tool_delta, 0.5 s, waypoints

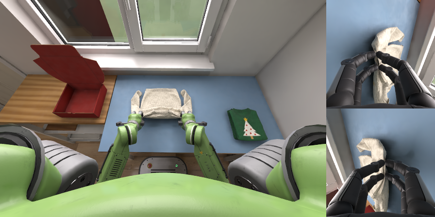R 130 657 298, 0 74 67, 0 67 -74, 0, tips 19 2 144, 18 17 145, -18 17 145, -18 1 145. L -146 657 296, -1 74 67, 0 -67 74, 0, tips 19 -4 144, 18 -18 144, -18 -13 146, -18 2 146. Base. Head 0 62. Camera 743, 0 88 47, 100 0 0

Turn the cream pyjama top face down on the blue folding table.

R501555492503500499500t500523483i500462478m500462476r500536471 L501445492496499501500t500476482i500536479m500540473r500461469 B500500500
